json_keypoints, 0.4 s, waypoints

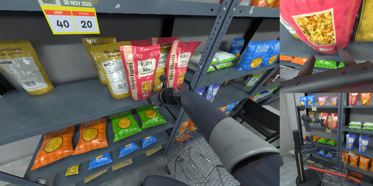R 425 227 1270, 47 67 -58, 82 -57 1, 66. Base. Head 13 38. Camera 25 174 1613, 77 18 -61, 23 -97 0
{"arm": {"points": [368.5, 146.6, 1339.0, 389.6, 251.4, 1269.7, 460.0, 202.6, 1270.2]}, "base": [0.0, 0.0, 0.000], "head": [0.235, 0.657]}

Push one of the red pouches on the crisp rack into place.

{"arm": {"points": [333.5, 85.4, 1351.2, 362.8, 192.6, 1290.9, 423.8, 141.9, 1283.1]}, "head": [0.232, 0.657]}
